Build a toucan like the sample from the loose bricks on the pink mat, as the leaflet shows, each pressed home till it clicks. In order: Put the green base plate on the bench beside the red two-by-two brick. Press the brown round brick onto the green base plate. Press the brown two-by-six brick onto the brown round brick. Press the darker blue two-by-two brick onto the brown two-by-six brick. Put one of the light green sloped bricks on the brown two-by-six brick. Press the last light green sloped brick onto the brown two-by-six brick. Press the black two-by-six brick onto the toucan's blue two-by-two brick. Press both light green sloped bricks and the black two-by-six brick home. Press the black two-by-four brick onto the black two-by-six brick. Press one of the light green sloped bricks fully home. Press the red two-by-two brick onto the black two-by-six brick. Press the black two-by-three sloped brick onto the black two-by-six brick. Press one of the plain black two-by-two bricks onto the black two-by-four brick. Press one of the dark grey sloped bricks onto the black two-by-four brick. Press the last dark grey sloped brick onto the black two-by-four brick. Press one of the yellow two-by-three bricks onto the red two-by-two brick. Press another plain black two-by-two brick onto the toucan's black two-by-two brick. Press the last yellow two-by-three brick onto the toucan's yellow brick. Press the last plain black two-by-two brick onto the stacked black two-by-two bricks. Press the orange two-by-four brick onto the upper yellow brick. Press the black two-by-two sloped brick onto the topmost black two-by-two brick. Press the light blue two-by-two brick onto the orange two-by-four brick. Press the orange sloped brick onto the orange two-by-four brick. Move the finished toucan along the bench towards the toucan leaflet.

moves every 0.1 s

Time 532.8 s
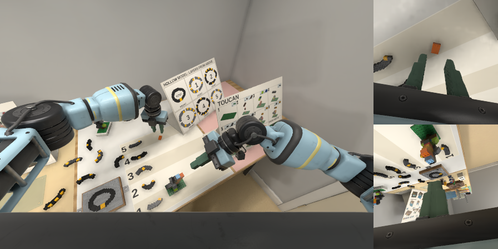C548 R506609297428567480526500404000e614582276 L464634356500600500598500481030e414560300 E500548

R500501500
L500502500
L500509500
L500518500500499500500
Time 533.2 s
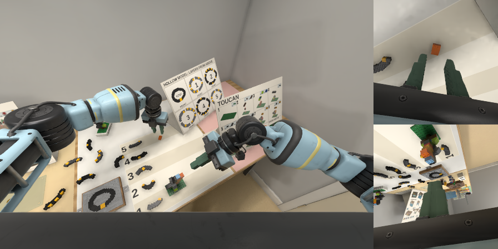C548 R506609297428567480526500404000e614582276 L464636356500600500598500481030e415561300 E500548

L500524500
L500525500
L500523500
L500519500
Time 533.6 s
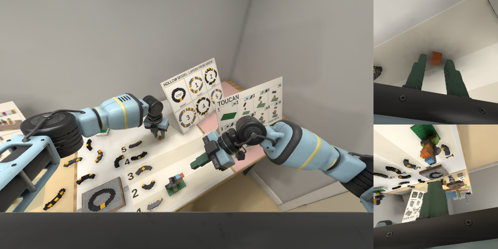C548 R506609297428567480526500404000e614582276 L464647356500600500598500482030e417567299 E500548

L500511500
hold
hold
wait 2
L500500500500500500470
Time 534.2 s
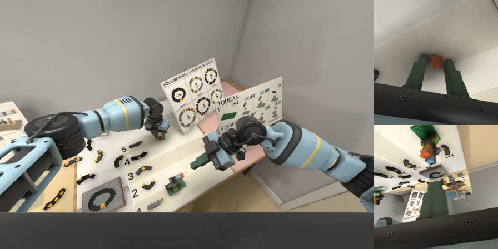C548 R506609297428567480526500404000e614582276 L464648356500600500598500482030e418568299 E500548

hold
hold
hold
hold
hold
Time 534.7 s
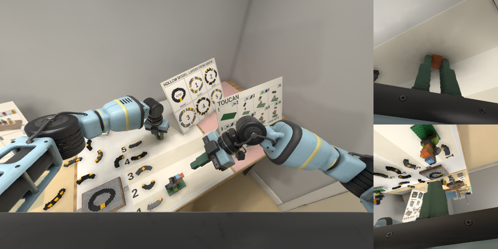C548 R506609297428567480526500404000e614582276 L464648356500600500598500482015e418568299 E500548

R499507500 L500492500
R498519500 L500478500
R498532499 L500470500500505500500
R498541499501500500500 L500472500500515500500e492482502
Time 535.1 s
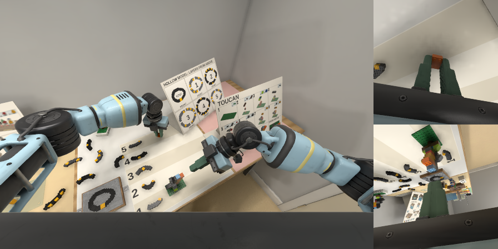C548 R505616297428567480526500404000e613585275 L464641356500600500598500479015e416565300 E500548

R498546499 L500474500500525500500e494482502
R497546499 L500475499500531500500e495485502
R494539499 L501477497499533500500e494487501
R490528497 L504480493499534500500e494489500
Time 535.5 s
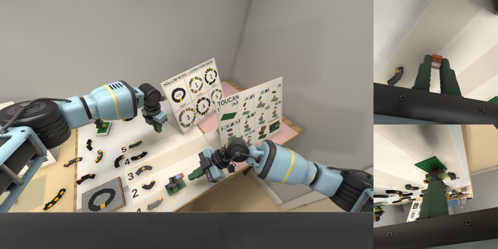C548 R504635297428567480527500404000e610593271 L464630355500600500580500440015e413558300 E500548

R491515497 L507483489500534500500e494490499
L508485485500534500500e494491499
L509489482499534500500e494493499
L511492481499534500500
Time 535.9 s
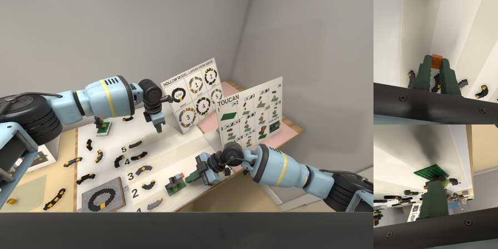C548 R501639296428567480527500404000e608595271 L468623349500600500540500408015e410554300 E500548

R500500501 L511494481500534500500
L511495481500534500500
L511496480500534500500
L512497480500533500500e499495500
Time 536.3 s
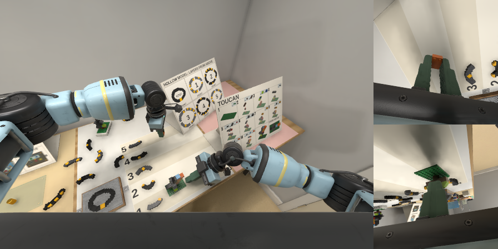C548 R501639296428567480526500404000e608595271 L473621341500600500490500401015e408553299 E500548

L512499480500533500500e501495501
L512499480499534500500
L511500479499534500500
L511500480500534500500
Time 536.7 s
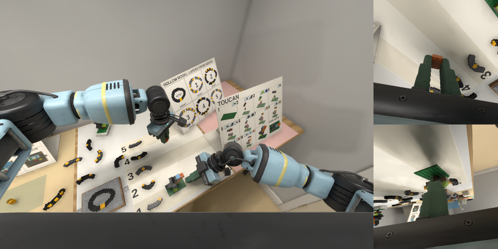C548 R501639296428567480526500404000e608595271 L478620332500600500443500418015e409552299 E500548

L511500480500534500500
L512500479499534500500e504496502
L512500479499534500500
L511499480500534500500
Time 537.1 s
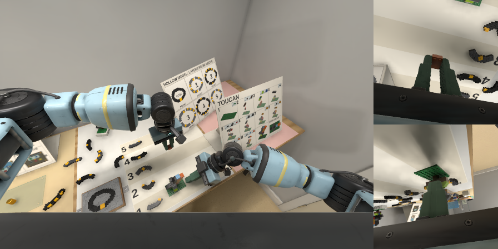C548 R501639296428567480526500404000e608595271 L483620323500600500410500457015e410551300 E500548

L511499480500534500500
L512500480500534500500
L512501480499534500500
L511500480499533500500e508496502
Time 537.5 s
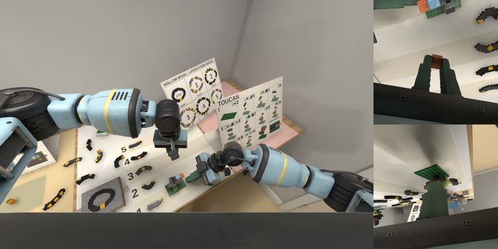C548 R501639296428567480526500404000e608595271 L488620314500600500400500507015e413551301 E500548

L511500480500533500500e509495502
L512500480500534500500e509497503
L512501479499534500500e510499503
L512499480500534500500
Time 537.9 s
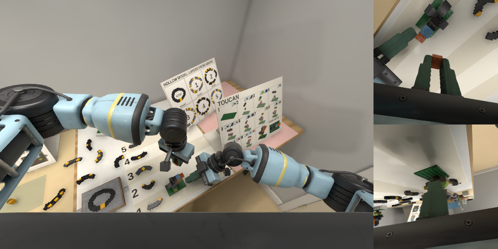C548 R501639296428567480526500404000e608595271 L492621306500600500413500550015e417550302 E500548

L511498482500533499500
L510501482499530500500
L507501487500522500500
L503500493500510500500
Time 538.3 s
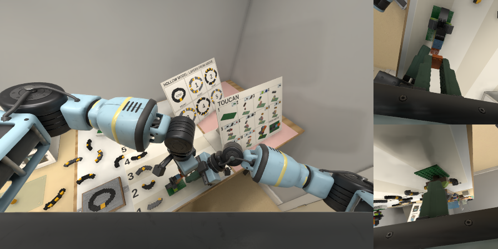C548 R501639296428567480526500404000e608595271 L497621298500600500447500585015e421549303 E500548

hold
hold
L500500501500500500500
hold
hold
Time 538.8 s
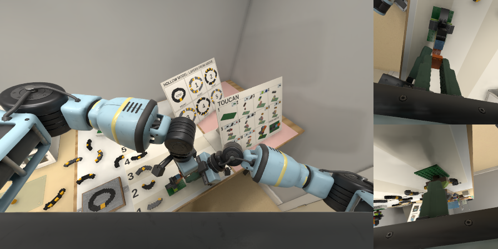C548 R501639296428567480526500404000e608595271 L497620298500600500449500586015e421549303 E500548

R495507499 L500505501
R490513499 L501511501
R490515499 L500513501
R493513499 L500512501
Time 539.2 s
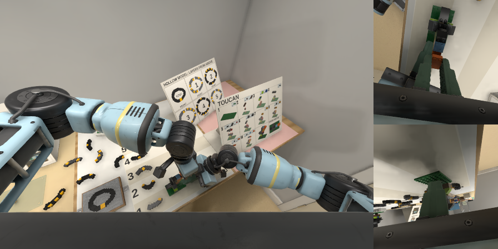C548 R498644296428567480527500404000e605598271 L497625298500600500449500586015e422552303 E500548

R496512499 L500511500
R498510500 L500510500
R499507500 L500506500
hold
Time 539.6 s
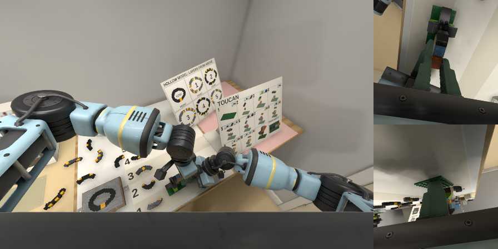C548 R496646296427566481527501404000e603599271 L497628298500600500449500586015e422554303 E500548

hold
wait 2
L500501500
L500501499
hold
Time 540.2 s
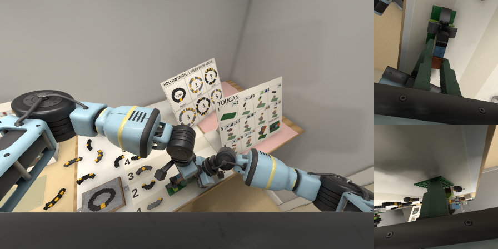C548 R496646296427566481526501404000e603599271 L497628298500600500449500586015e422554303 E500548

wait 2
L499500500
L499500501
hold
L499501502
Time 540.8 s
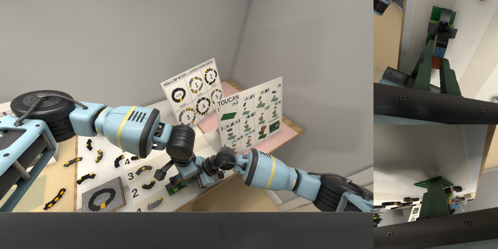C548 R496646296427566481526501404000e603599271 L497628298500600500449500586015e422554303 E500548

hold
hold
L499500501
hold
hold
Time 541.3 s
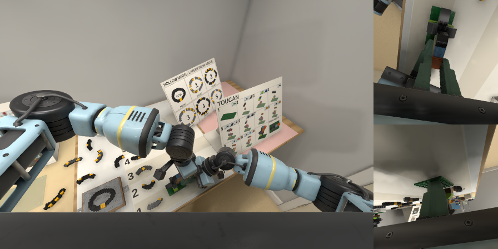C548 R496646296427566481526501404000e603599271 L497628298500600500449500586015e422554303 E500548

L500501500
L501501499
hold
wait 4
R502507499 L499501500
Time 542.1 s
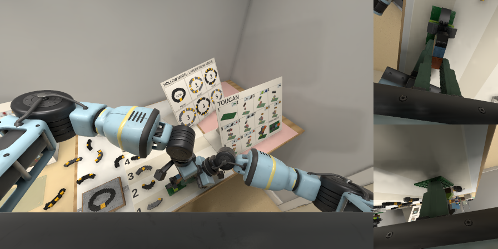C548 R496646296427566481526501404000e603599271 L497628298500600500449500586015e422554303 E500548

R502508499 L498502500
L498503500500499501500
L497504499
L497504499500500501500
